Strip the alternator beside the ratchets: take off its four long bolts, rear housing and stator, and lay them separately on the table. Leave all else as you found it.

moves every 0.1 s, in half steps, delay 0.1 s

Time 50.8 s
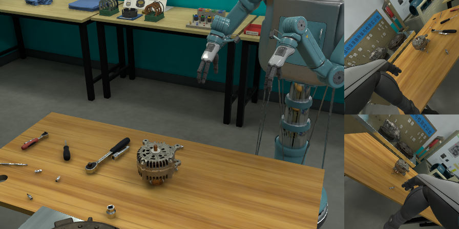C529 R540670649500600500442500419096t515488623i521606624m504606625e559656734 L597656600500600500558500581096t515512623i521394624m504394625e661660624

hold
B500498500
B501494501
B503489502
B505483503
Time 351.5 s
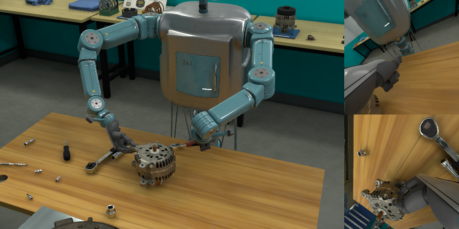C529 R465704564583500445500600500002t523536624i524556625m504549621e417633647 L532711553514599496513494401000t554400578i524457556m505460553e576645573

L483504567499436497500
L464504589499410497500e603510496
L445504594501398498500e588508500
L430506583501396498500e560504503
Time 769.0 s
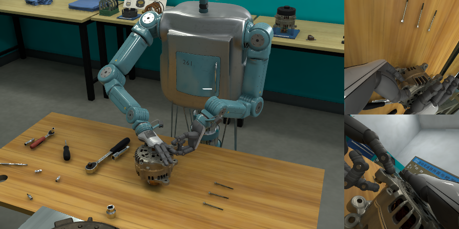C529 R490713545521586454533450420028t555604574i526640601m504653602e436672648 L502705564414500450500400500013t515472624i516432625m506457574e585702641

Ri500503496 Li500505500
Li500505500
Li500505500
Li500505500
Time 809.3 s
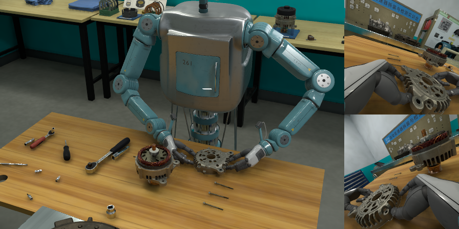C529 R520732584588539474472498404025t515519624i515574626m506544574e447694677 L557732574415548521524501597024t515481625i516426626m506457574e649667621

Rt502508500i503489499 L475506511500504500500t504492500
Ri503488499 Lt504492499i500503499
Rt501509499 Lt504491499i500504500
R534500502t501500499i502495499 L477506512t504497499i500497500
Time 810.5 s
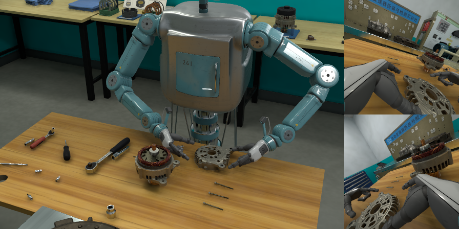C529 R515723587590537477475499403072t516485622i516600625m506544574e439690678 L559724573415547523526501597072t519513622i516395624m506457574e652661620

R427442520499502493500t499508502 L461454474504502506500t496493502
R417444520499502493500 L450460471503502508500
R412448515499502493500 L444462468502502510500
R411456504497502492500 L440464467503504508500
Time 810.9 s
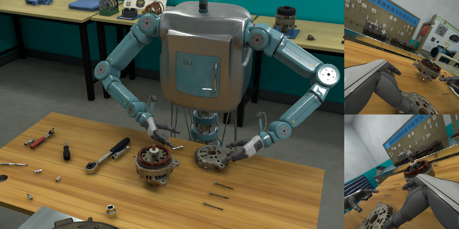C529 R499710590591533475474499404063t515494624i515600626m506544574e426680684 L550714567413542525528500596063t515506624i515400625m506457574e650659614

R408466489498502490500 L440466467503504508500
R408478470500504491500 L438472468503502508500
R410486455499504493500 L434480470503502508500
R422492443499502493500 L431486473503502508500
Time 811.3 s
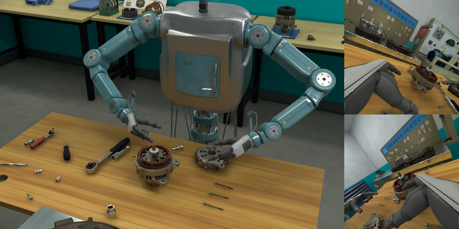C529 R480704587592527472471500404063t515494625i515600626m506544574e415667683 L537707560411536528530500595063t515506624i515400625m506457574e644661605

R437498436498502495500 L428492474503502508500
R459502431499502497500 L428498474501502507500
R479506429 L427498476502502505500
R493508429 L427500476502502505500
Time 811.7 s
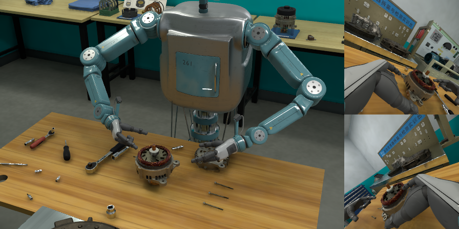C529 R469703573593524471470500405063t515494625i515600626m506544574e413660672 L522706555410530530532500595063t515506624i515400625m506457574e633666597

R498508436 L427500476503502508500
R501506450 L431500478
R502504466 L439498479502500505500
R500504480 L452498485502500505500
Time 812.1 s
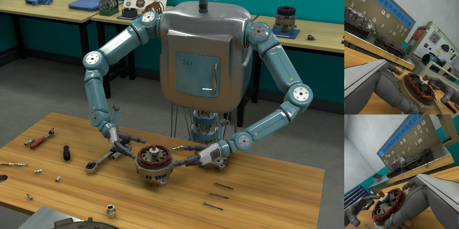C529 R468705561593524471470500405063t515494625i515600626m506544574e418660660 L507705550409526532533500594063t515506624i515400625m506457574e619669591

L467498490
L483500494
L493500497500500500500
hold
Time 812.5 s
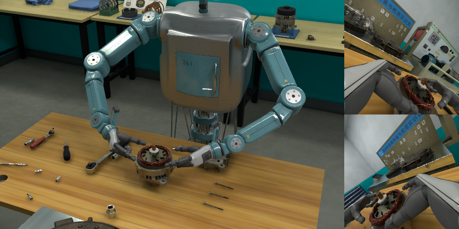C529 R468705559593524471470500405063t515494625i515600626m506544574e420661657 L501705548408523533533500594063t515506624i515400625m506457574e612671588

hold
hold
R503504499501502498500 L497504501
R503508497501504498500 L493508501
R506512496500506500500 L488510503498498499500
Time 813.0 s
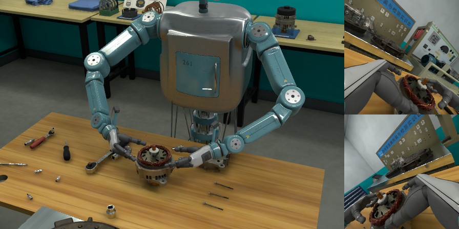C529 R468706559592523470469501405063t515494625i515600626m506544574e420661657 L500706548408523533533499594063t515506624i515400625m506457574e611671588

R509512495500506500500 L483512503
R511510496500506500500 L486510502
R508506497 L491506500
hold
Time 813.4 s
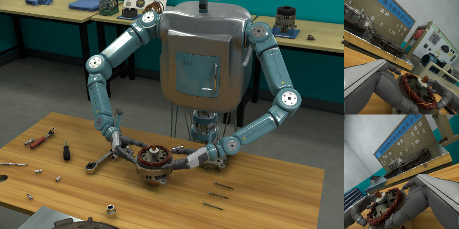C529 R470708558591524466465501406063t515494625i515600626m506544574e422664658 L497708548408524532533500595063t515506624i515400625m506457574e608673589

L499502502
R500502500
hold
hold
R505500498 L495500502
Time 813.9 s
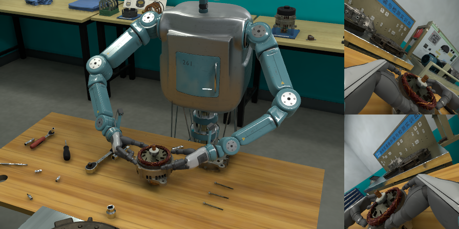C529 R470708558591524466465501406063t515494625i515600626m506544574e422665658 L497708548408524532533500595063t515506624i515400625m506457574e608674589

R511500496 L489500504
R515500496 L488500503
R515500496 L488500503
R516500494t500503501 L485500504
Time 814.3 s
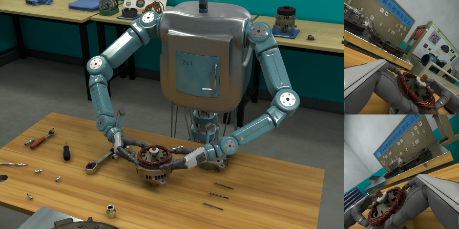C529 R472708557591524466465501406064t515493624i515600626m506544574e423665658 L496708549408524532533500595063t515506624i515400625m506457574e607674589

R516500494t500509502i500494502m500500499 L484500506t501499501
R519500493m500500497 L483500508t501497501i500503501
R523498493 L481500509
R527500493t501512502m500500497 L481500509500500500500t502493502i500505502
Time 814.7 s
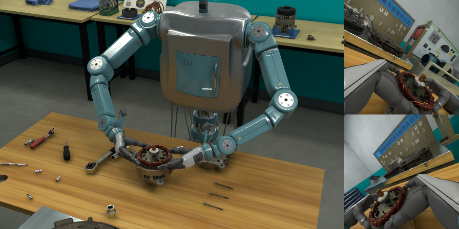C529 R473708556591524466465501406067t514490624i514600625m506544573e423666657 L493708549408524531532500595069t514511623i515397624m506457574e605675589

R530500492t501512503 L478500510t503491502i501507502
R535500491 L475500513t503489503
R535500490 L474500515t502486504i501510503
R532500492 L474500515t502486504m500500499
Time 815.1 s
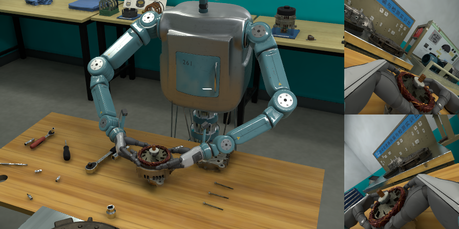C529 R474708556591524465464501407071t513487622i514602625m506544570e424666657 L493708549408525530531500595071t513513622i515398625m506457573e604675590

R534500493 L471500516m500500498
hold
hold
hold
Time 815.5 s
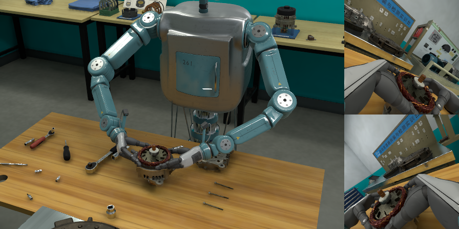C529 R475708555590525465464501407073t512485622i513602625m506544569e424666656 L492708549408526530532500595073t513515622i514398625m506456570e604675589

R534500493 L472500518
R538500493 L468500518
R541500492 L465502519m500500501
R542500490 L464500521
R543500491
R543500491 L463500523
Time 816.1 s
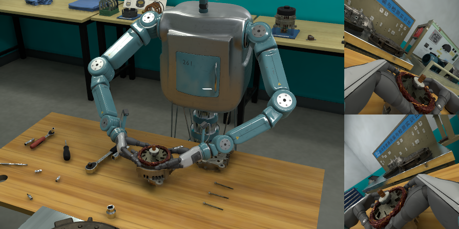C529 R475708555590525465463501407074t512484621i513602625m506544568e424666657 L492708549408526530531500595074t512516621i514398625m506456569e604675589

R543498491 L463498523
R543492491 L463492523
R543486491 L463486523
R543478491 L463478523
R543468491 L463468523
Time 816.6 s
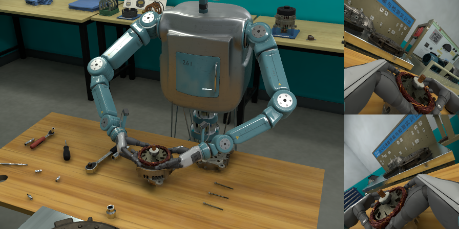C529 R475708555590526465464502407074t511484621i513602625m506544568e424666657 L492708549408526530531500595074t511516621i514398625m506456568e604675589

R543460491 L463460523
R539460491 L468458518
R541448492 L467450520
R543444493 L466446522
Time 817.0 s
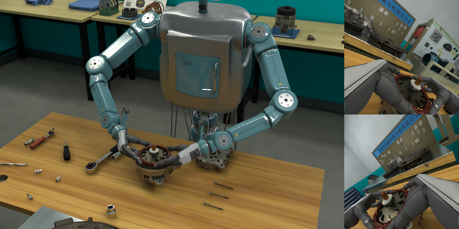C529 R476705555590526465463503407072t507486621i513601625m506544568e422665657 L491705549408527530531499595072t508515621i514399625m506456567e605674588

R544450494 L465452524
R509492495t503507501i501498500 L490492502t503493501
Rt502505500i501498500m500500499 Lt502495500i500503500
R500502500t502495499i500507498m500500505 L500502500t502502500i500496499m500500503
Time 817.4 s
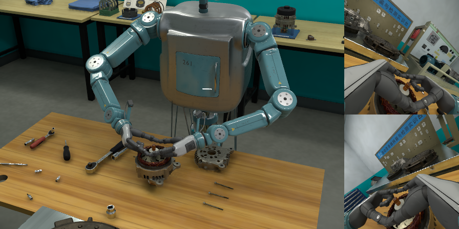C529 R480697554591524466465501406053t513500626i515592627m506544570e422663656 L487697552408525531532500595054t513500626i515407627m506456571e603673588

Rt502503501i500501500m500500503 Lt503483501i501515501m500500501
Rt501511501i500493501m500500499 Lt503462498i502537498m500500498
Rt501517501i501486501 Lt503451492i503547493
R505500502m500500497 Lt504459491i503534492m500500497
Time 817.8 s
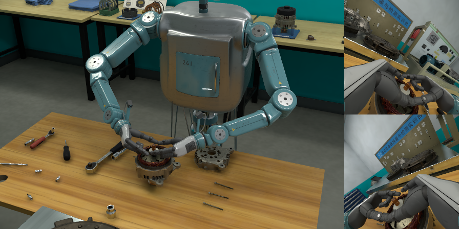C529 R480697554591524466465501406038t514513627i515587628m506544571e422663656 L487698552408524532533500594025t513484627i516432628m506456571e603673587

Ri501492499m500500497 Lt502511498i499477499m500500502
Rt500480498i499509497m500500505 Lt501529500i498460500m500500502
Rt500481498i499516497 L498500504t499538502i498451498m500500502
Rt500479498i499520498 Lt499531499i499466497m500500503
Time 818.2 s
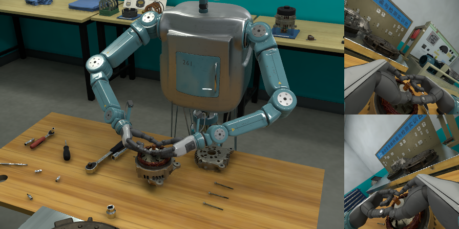C529 R481698554591524466465501406042t515508626i515586627m506543571e422663656 L486698552408524531532500595030t516483624i516419625m506456572e603673587

Rt500486498 Lt500526498i500479497
Rt501492499 Lt500521497i500498501
Ri501499500 Lt500513497i500507503
R497500501t501507501i501497500 L503500499t500494501i500513503
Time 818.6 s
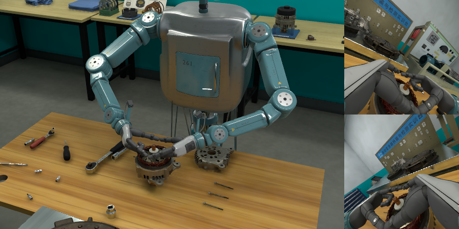C529 R481697554591524466465500406068t515489623i515601625m506544574e422663656 L487698552408524531532500595074t515514622i515394623m506456574e603673588

R491500505t500515501i500492500 L508500497t500487502i500516501
R481500509t500514501i500494499 L516500494t500485502
R467500514501500503500t500511500 L526500490t500486501i500509500
R455502517t500511500i500493499 L537500486499500497500t500487500i500511500
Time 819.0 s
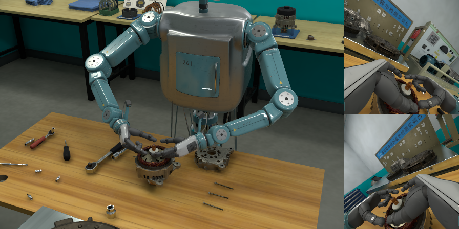C529 R478698555591524466465501406049t515503625i515590626m506544574e421663657 L489698551408524531532500595052t516501624i515411625m506456574e605673588

R447504520502498505500t500512500i500490500 L544500485t500487500i500512500
R450508519503496508500t500511500i500489500 L547502484498500495500t500488500i500511500
R456514515502496510500t500510500i500489500 L546506486499500493500t500489500i500505500
R469522510t500508500i500489500 L540510485499500493500t500490500i500505500
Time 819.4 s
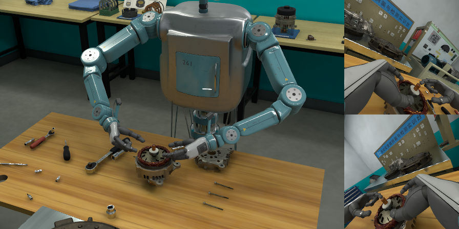C529 R468699559590528468466500406031t515516625i515580626m506544574e416657660 L498698548409527531532500595030t515486625i515425626m506456574e611669586

R481530507501498503500t500501499i500496499 L531520490498500495500t500500499i500504500
R492530503t500498500i500498500 L521524492t501485497i502521495m500500498
R497522501t500499500i500499500 L512526497499500497500t500498500i500502500m499500500
R498514499t500507499i500492499m500500499 L505524498t500498501m500500501
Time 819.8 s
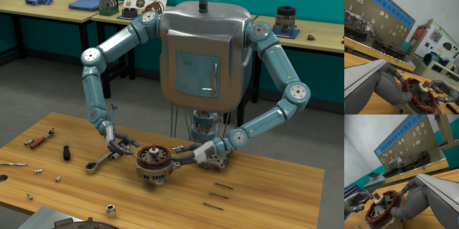C529 R464705561590530469468500405024t515519624i515573625m506544574e417657660 L504702546410531530532500595013t516475623i516438624m506456573e615666586

Rt500501500i500499500m500499500 L500518500t499503501m500500501
R500502500t500502500i500499500m500500501 L500512500
Rt501508499i501493499m500500499
Rt500501500i500499500m500501500
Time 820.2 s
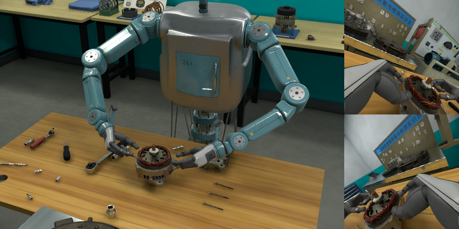C529 R464706561590530469468500405019t515522624i516570625m506543574e417658659 L504706546410531530532500595018t515476624i515430626m506456574e614667587

Ri499502500
Rm500500501
hold
hold
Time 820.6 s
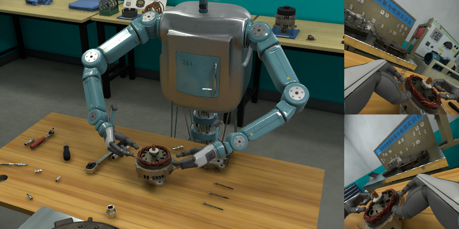C529 R464706561590530469467500405019t515523624i515570625m506544575e417658659 L504706546410531530532500595018t515476624i515430626m506456574e614667587

R503504499499502502500 L497504501
R503508497 L493506501500498500500
R506510496500504500500 L490510502
R509510495500506500500 L489512504502498501500
R509510495 L492510503502498501500
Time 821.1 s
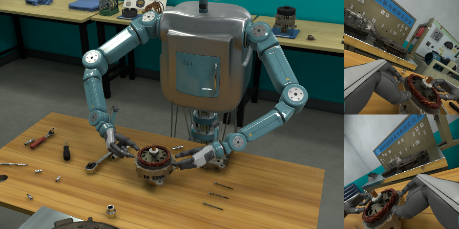C529 R464707560589531467466500406019t515523624i515570625m506544575e418659659 L503707546410531530531500595018t515476624i515430626m506456574e613669587

R506506496 L494506504500498500500
L496502500
hold
hold
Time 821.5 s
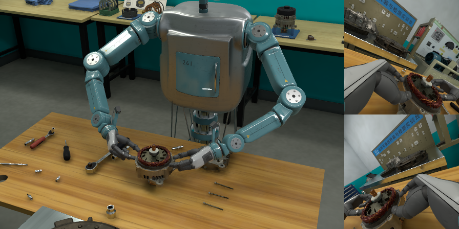C529 R465709559589531466464500407019t515523624i515570625m506544575e419661660 L502709547409531529530500595018t515476624i515430626m506456574e612671588

hold
R503500497 L497500501
R509500495 L492500503
R515502496t499501500 L487500505
R520502494 L481502507
R526504492 L479504508t502500501
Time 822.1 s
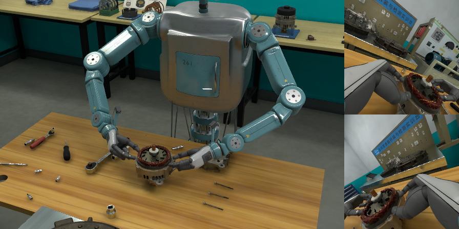C529 R466708559589531466464500407020t514522624i515570625m506544575e419661659 L501708547409531529530500595019t514477624i515430626m506456574e612671588

R529504489t501501501 L474504510
R534506489t503502501 L468504512
R536508488 L466506513t504499501
R539508487t504502501 L465508515
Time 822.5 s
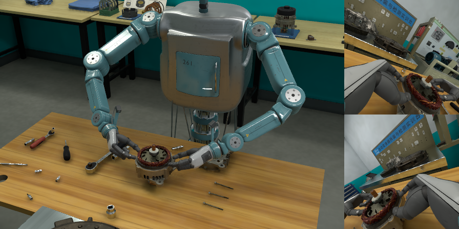C529 R466708559588532466464500407019t512523624i515570625m506544575e419660659 L501708547410532529531499595020t512478624i515430626m506456574e611670587

R541508488t505501501 L465508515t507498501
Rt506501501 L464508517t507497501
R543510487t507500501 L463508514t508495501
Rt508497502 Lt508493500
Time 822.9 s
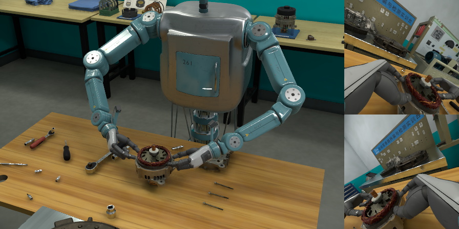C529 R466708559588533467464500407015t512527623i515570625m506544575e419660658 L501708547410532530531499595023t512482625i515430626m506456574e611669587

R547508488 Lt507490499
Rt509494503 L465506515t508488499
Rt510493503 Lt508486498
Rt511491503 L463504514t508485498
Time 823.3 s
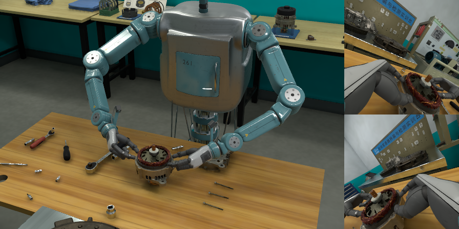C529 R465708559588533466464500407013t512529623i515570625m506544575e419660659 L501708547410532530531499595025t513484625i515430625m506456574e611670587

R548508486t511490503 Lt508484498
Rt512490503 Lt509483498
Rt512489503 Lt509482498
Rt513489502 Lt509482498
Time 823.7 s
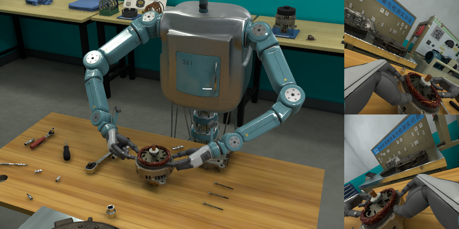C529 R465708559588534466464500407015t513527624i515570625m506544575e419660658 L501708547410533530532499595024t513482625i515429626m506456574e611669587

Rt513489502 Lt510481498
Rt513491502 Lt510483498
Rt512500501 L458506516t511489498
R529506493t499510499i501497500 L463504514
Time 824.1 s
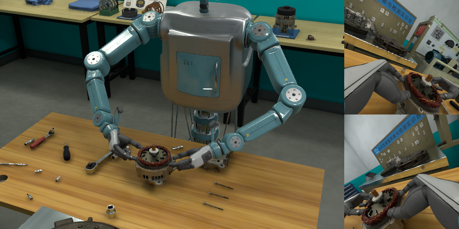C529 R467708558588533466464500407030t521513626i514572625m506544575e419660658 L501708547410533530531499595016t514474624i515429626m506456574e611669587

R523504497t496515497i502494499m500500498 L469502510t511489498
R519502497t495515497m500500497 L474500508t511491499
R514502498m500500497 L477498507t511492499
R512500497t496513498m500500497 L478498505
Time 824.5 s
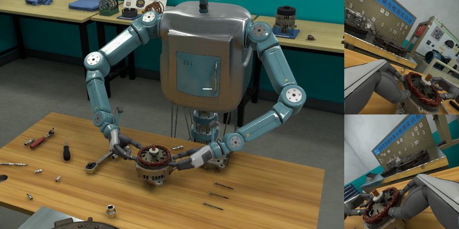C529 R468708559589532466464500407029t520516625i514576625m506544572e419661659 L501708548410532530532499595013t517471624i515430626m506456574e612670587

R512500499 L484500506t501501500
Lt500503501
R511502496 L482500505t499504501
R513502495 Lt499504501
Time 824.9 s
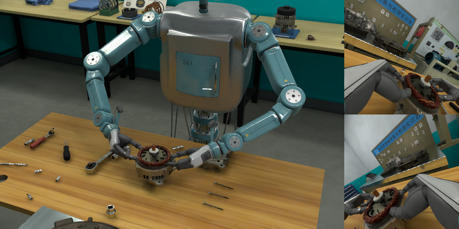C529 R467708559589531466464500407026t518519624i514575625m506544570e419661659 L501708547410531529531500595014t519472624i515429626m506456574e611671588

Lt499503501
R515504496500500500500 L484504506t499503501
R515506496t500510499i501492499m500500499 Lt498503501
R515506496t500510499i501492499m500500498 Lt498502500
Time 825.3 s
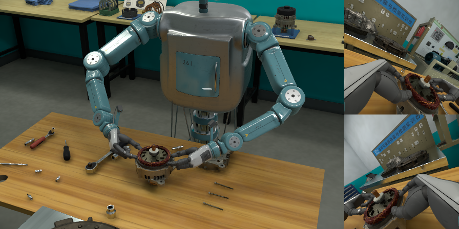C529 R467707559589532466464500407021t516522624i516571625m506544570e419661659 L500707547410531529530500595017t518475624i515430626m506456574e611671588

Rt500511499i501491499 Lt498502500
Rt500511498i501491498m500500498 Lt497502500
R518506495t500513498i501489498 L485504509t497501500
R523504493t500514497i501488497m500501498 L481502509
R528502491t501515497i501487497 L475502511t497501500
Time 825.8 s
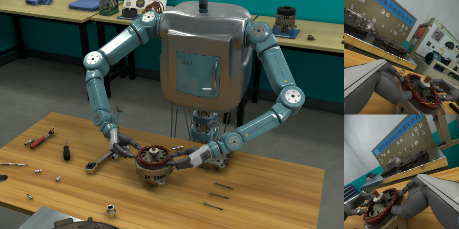C529 R467707559589532466464500407019t516523624i516569625m506544567e419661659 L500707547409531529530500595019t517477624i515430625m506456574e611671588

R532502488t501517496i501486497m500501498 L471502511t497501501
R534502487t502515497i502489498m500500498 L470502513
R536504488t502511498i501492499m500500498 L470504513t498499501
R538506489t503508499i501495499m500500498 L469506515t500497500
